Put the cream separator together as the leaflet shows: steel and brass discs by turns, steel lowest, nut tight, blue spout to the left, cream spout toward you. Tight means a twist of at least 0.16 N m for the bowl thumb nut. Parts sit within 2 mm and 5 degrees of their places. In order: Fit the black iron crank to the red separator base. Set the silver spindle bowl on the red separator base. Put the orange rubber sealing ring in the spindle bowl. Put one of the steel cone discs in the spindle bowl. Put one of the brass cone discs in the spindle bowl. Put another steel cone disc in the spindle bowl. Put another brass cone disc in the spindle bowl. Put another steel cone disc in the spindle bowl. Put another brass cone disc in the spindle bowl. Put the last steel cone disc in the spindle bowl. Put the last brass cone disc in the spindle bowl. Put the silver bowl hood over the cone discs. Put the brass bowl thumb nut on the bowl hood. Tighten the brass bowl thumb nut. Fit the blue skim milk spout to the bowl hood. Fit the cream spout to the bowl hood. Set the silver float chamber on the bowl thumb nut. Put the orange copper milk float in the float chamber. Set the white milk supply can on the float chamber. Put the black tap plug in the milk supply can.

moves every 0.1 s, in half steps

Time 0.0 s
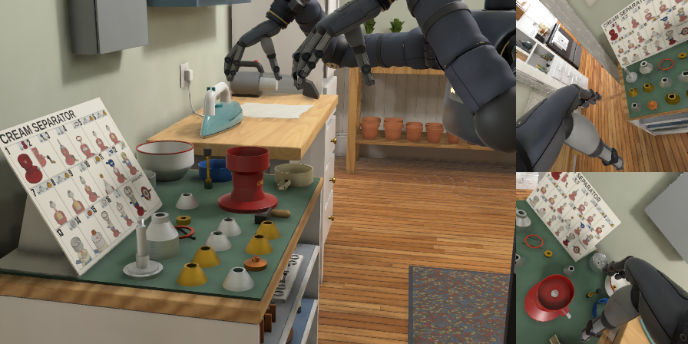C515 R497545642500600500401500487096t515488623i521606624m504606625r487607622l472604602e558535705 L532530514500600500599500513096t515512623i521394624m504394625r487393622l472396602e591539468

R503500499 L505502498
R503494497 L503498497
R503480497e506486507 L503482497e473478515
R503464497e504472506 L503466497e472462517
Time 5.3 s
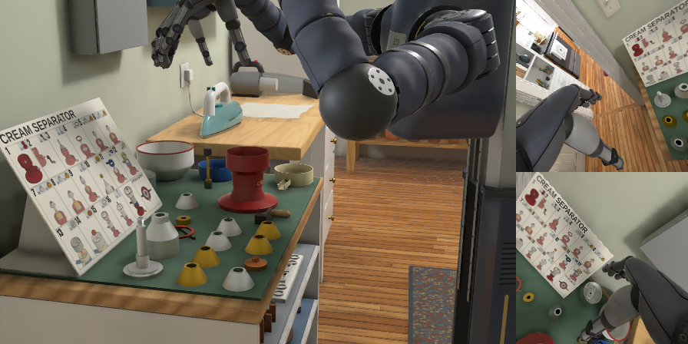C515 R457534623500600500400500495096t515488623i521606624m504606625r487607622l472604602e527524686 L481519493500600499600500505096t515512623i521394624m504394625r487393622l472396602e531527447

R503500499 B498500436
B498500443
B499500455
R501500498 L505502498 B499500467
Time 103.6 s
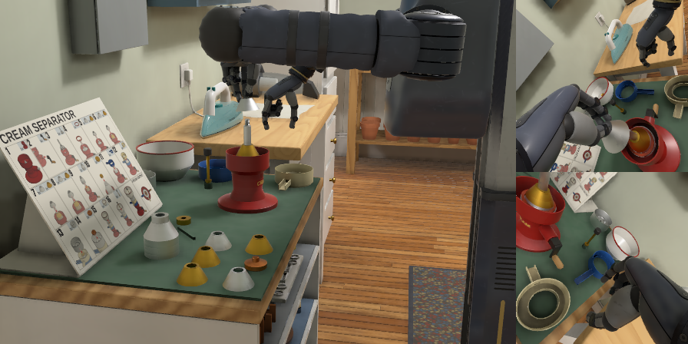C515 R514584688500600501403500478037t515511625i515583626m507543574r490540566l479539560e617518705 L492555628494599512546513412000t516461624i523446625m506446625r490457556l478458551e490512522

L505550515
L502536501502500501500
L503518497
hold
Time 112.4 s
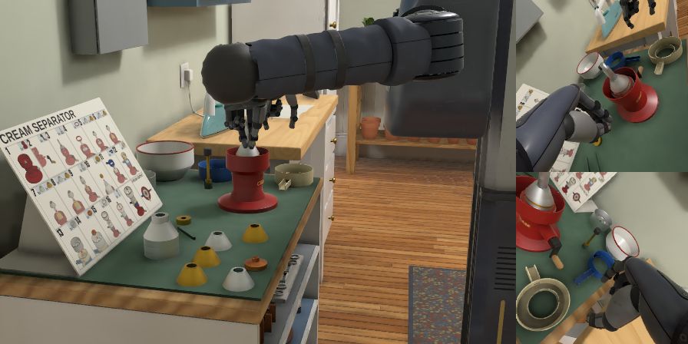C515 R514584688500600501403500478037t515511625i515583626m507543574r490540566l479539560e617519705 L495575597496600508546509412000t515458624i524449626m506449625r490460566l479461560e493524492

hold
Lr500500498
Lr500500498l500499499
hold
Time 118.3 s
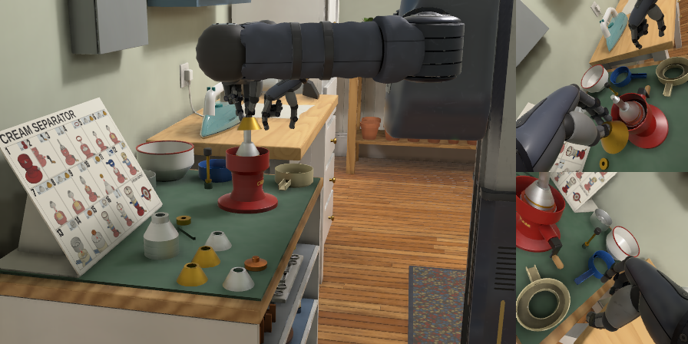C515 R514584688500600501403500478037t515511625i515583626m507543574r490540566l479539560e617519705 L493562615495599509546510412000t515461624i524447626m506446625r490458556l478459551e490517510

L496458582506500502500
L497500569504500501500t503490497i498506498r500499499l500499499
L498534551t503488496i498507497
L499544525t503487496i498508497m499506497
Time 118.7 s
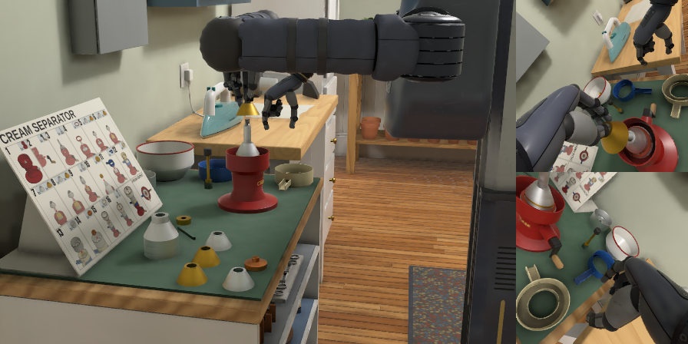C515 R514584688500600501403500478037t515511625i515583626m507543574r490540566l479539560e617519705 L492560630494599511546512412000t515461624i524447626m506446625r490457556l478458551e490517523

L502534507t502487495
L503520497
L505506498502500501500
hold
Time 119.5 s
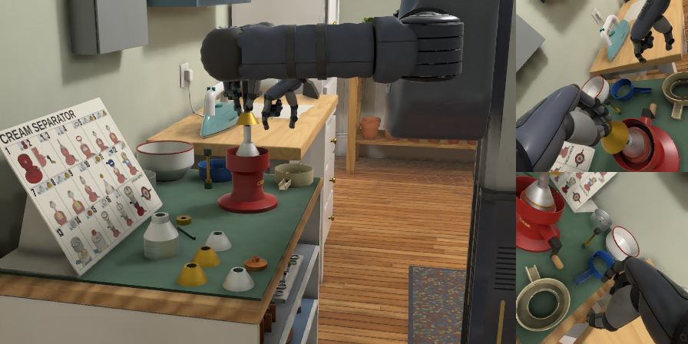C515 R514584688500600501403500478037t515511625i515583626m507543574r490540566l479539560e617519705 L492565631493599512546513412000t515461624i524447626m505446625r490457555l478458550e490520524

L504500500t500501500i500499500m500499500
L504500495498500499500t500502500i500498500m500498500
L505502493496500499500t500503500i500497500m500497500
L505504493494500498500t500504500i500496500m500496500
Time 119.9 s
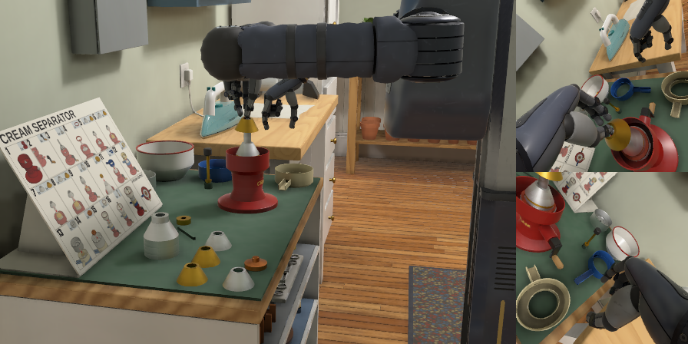C515 R514584688500600501403500478037t515511625i515583626m507543574r490540566l479539560e617519705 L492564631494599511546512412004t515463624i524445626m505444625r490457555l478458550e490520524

L505506493493500497500t500512500i500486500m500488500r500502504l501502503
L507508494493500495500t500516500i500483500m500483501r500501503l500501503e500492504
L506512496493500495500i500485500r500502507l501502506
L503516497493500497500m501492500r500501504l500501503
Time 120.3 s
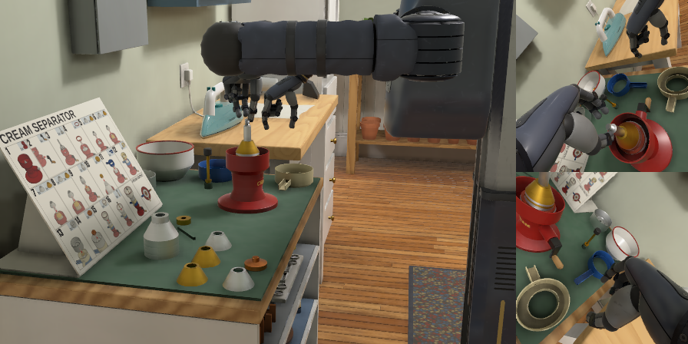C515 R514584688500600501403500478037t515511625i515583626m507543574r490540566l479539560e617519705 L493566629497600506546506412034t515478624i524428626m506428626r490459559l478459554e490518525

L503518497493500497500l501502504
L503516497493500497500r500500502l501501503
L503514497495500496500r500500502
L503514497496500499500r500500502
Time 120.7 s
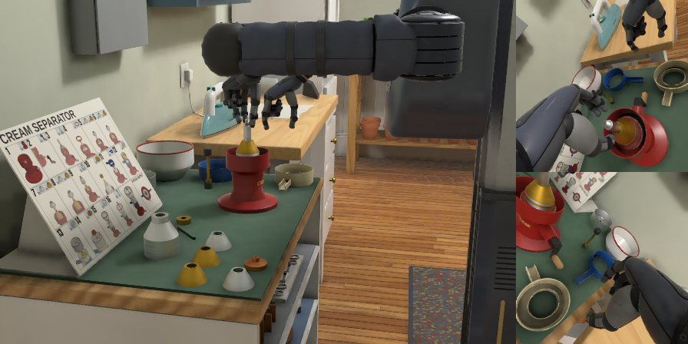C515 R514584688500600501403500478037t515511625i515583626m507543574r490540566l479539560e617519705 L493569629499600501546501411040t515480624i524426626m506426625r490460563l479461558e490518527

L503512497r500500502l500500501
L504512500r500500502
L504512500
L504514500
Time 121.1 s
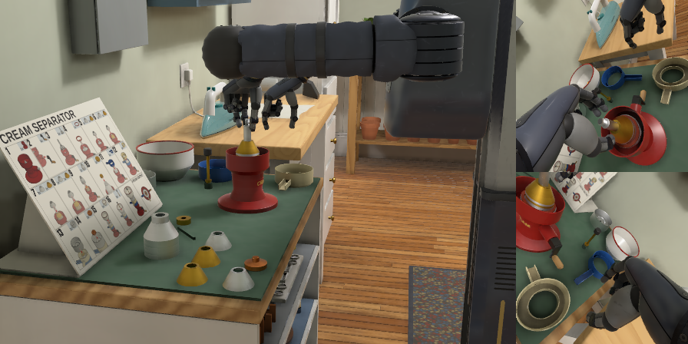C515 R514584688500600501403500478037t515511625i515583626m507543574r490540566l479539560e617519705 L493572628500600500546500411040t515481624i524425626m506426625r490460566l479461559e491520527

L503512499
hold
hold
hold
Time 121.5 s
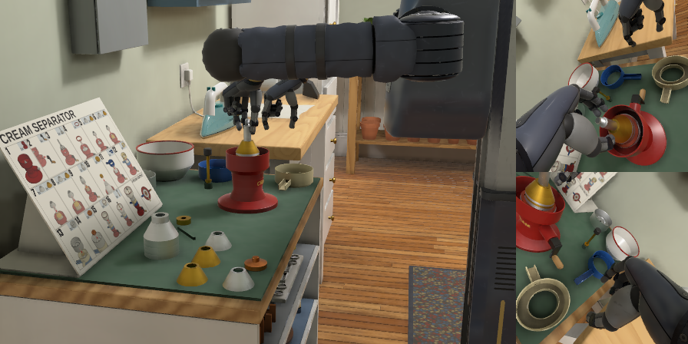C515 R514584688500600501403500478037t515511625i515583626m507543574r490540566l479539560e617519705 L493573628500600500546500411040t515481624i524425626m506426625r490460566l479461559e491521527

L502490501
L503474499t500496500i500505499m500504500
L501450492t500488500i500513499m500511500
L499436480i500512500m500511500
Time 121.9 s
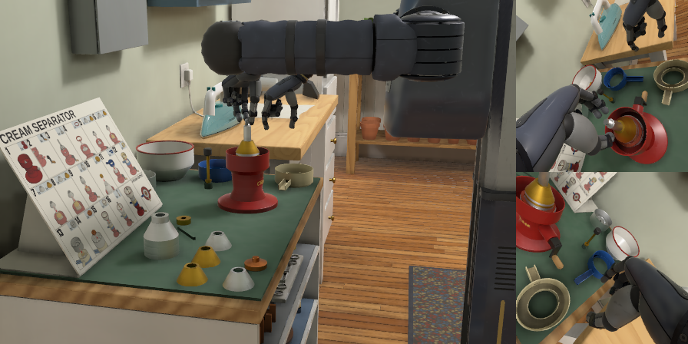C515 R514584688500600501403500478037t515511625i515583626m507543574r490540566l479539560e617519705 L493567628499600500546500411032t515477624i524430625m506430625r490460566l479461559e490518526

L493450452t501498500i499500500m500501500e495476451
L486484426t501494498i499502499m500503499r500500499l500499499e495490423
L481524416503500499500t500501500i500501500m500501500r500500501l500500501
L481554416t500495499i500506499m500505499r500500499l501500500
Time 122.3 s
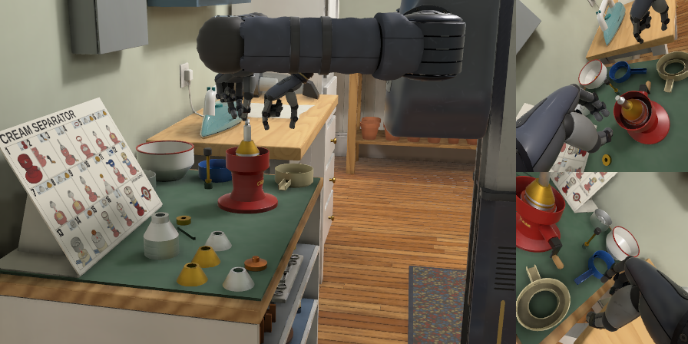C515 R514584688500600501403500478037t515511625i515583626m507543574r490540566l479539560e617519705 L489565612500600501546501411018t515470624i524437625m506437625r490460566l478461559e490515512

L480566417t501492498i500506499m500505499r500500497l501499498
L482568418500500500500t501488497i499507498m499506498r500500497l501500497
L484568419t500503501i500497501m500499501r500500501l500500501
L485568417t499501501i500499501m500500501r500500502l500500501e525534424
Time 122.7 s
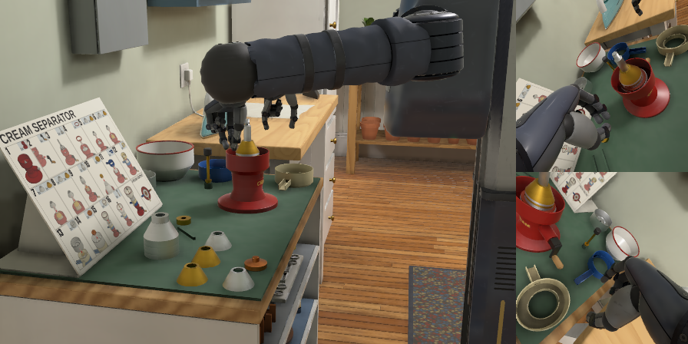C515 R514584688500600501403500478037t515511625i515583626m507543574r490540566l479539560e617519705 L485579595500600501546501411009t516464623i523440624m506440624r490460564l479461558e493524493

L483568416502500501500t499507503i501496502m500497502r500500503l500500502e529526423
L482566418t500499500i500501500m500501500r500500501
L482566418t500502501i500499500m500499500
L483566421m500499500
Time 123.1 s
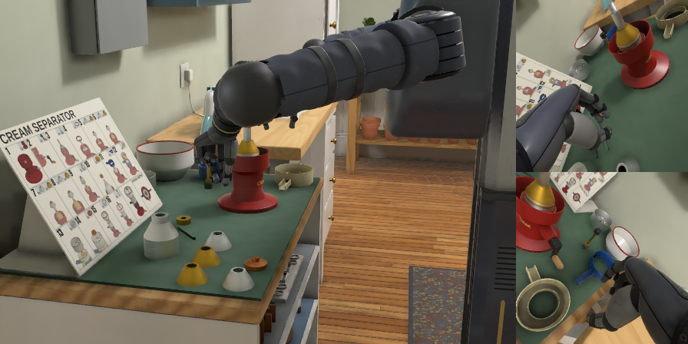C515 R514584688500600501403500478037t515511625i515583626m507543574r490540566l479539560e617519705 L480593577499600502546502411012t515466624i523439625m506439625r490460566l479461559e500530477

L484562425
L487554435501500503500
L492540454
L498526471
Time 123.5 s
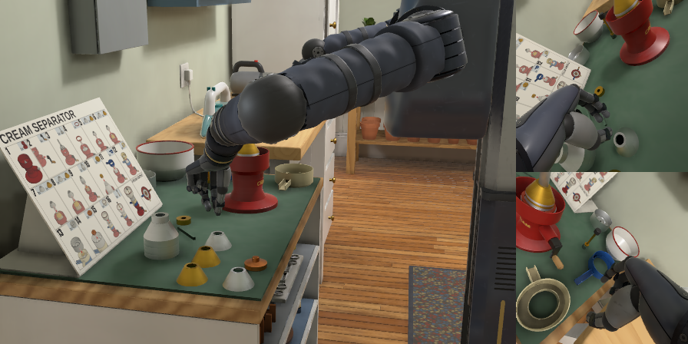C515 R514584688500600501403500478037t515511625i515583626m507543574r490540566l479539560e617519705 L477603565498600503546504411014t515468624i523438625m506438625r490460566l479461559e508533466

L501512487
Le493492506
hold
hold
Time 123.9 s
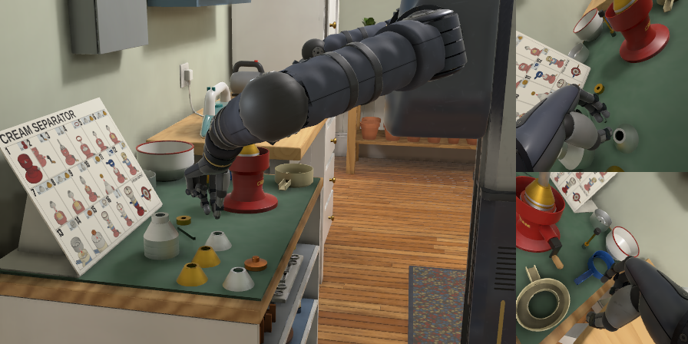C515 R514584688500600501403500478037t515511625i515583626m507543574r490540566l479539560e617518705 L477604564498600503546504411014t515468624i523438625m506438625r490460566l479461559e508532465

L502514501
L502528501
L504542500
L504546500
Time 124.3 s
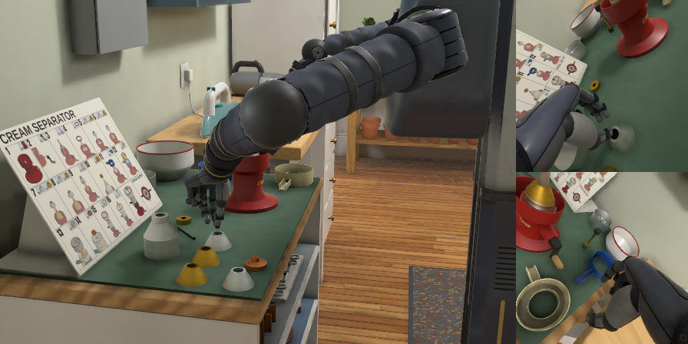C515 R514584688500600501403500478037t515511625i515583626m507543574r490540566l479539560e617519705 L477610564498600503546503411014t515468624i523438625m506438625r490460566l479461559e508535466

L504540501
L504528501500500500500
L504516501
Lt500496500i500503500m500504500
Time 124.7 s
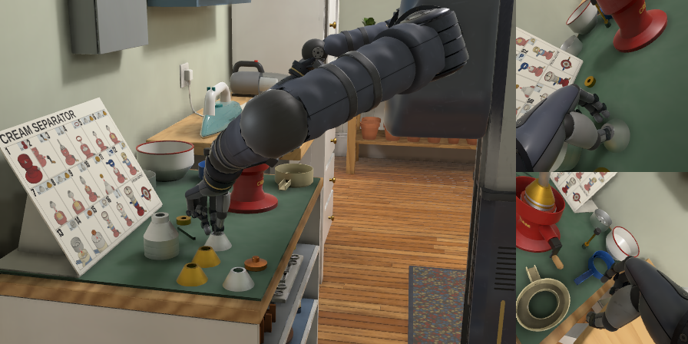C515 R514584688500600501403500478037t515511625i515583626m507543574r490540566l479539560e617519705 L477615564499600503546503411014t515467624i523438625m506438625r490460566l479461559e508539467

L505502498t500495500i500504500
Lt500495500i500504500m500505500
L503500497t500495500i500504500m500505500
L505500498t500495500i500504500m500505500
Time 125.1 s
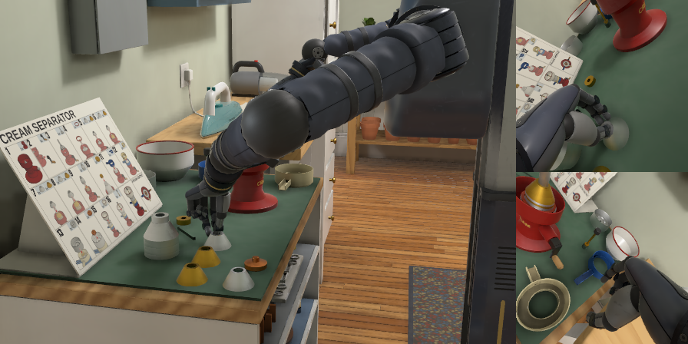C515 R514584688500600501403500478037t515511625i515583626m507543574r490540566l479539560e617519705 L477615563499600503546503411004t515463625i524443625m506443626r490460566l479461559e509539467

Lt499500500i500504500m501500500
Lt500500499i500505500m500499499
Lt500494498i500501499m500503498
Lt501488496i499503498m499506498r500500498l500500499
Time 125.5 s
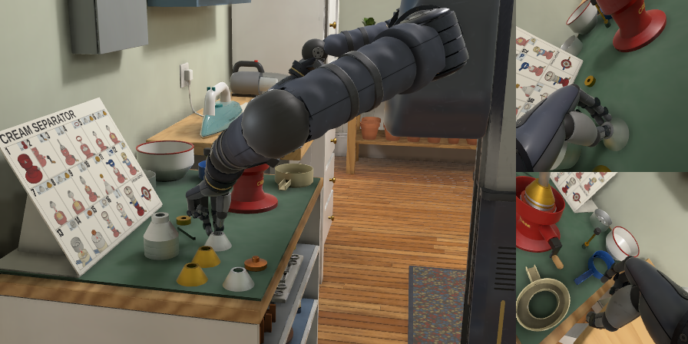C515 R514584688500600501403500478037t515511625i515583626m507543574r490540566l479539560e617519705 L477615563499600503546503411003t515463625i524445625m506444625r490460566l479461559e509539467

L503502499r500500497l501500497
Lt501490497i499502499
Lt501489497i499503499m500506497r500500497
Lt502488497i499504499m500507497r500500497l500500498
Lt502486496i499505499m500508497l500500498
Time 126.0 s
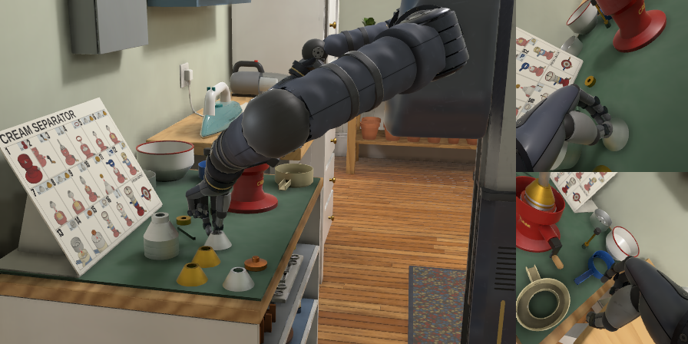C515 R514584688500600501403500478037t515511625i515583626m507543574r490540566l479539560e617519705 L477615563498600503546504411001t515461625i523445625m506444626r490460562l479461556e509539467

Lt502485495i499506498m499509496r500500497l500500498
Lm499510496l500499498
Lm499510495r500499497l500499498
Lt502485494l500499498
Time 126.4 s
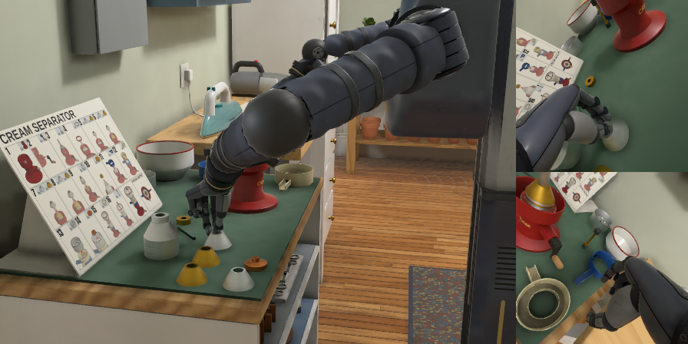C515 R514584688500600501403500478037t515511625i515583626m507543574r490540566l479539560e617519705 L477615563498600503546504411001t515461625i523446625m506444626r490460559l479460553e509539467

L504502500r500499498l500499498
L504492500
L504478501
L505460519r499499499l500499499
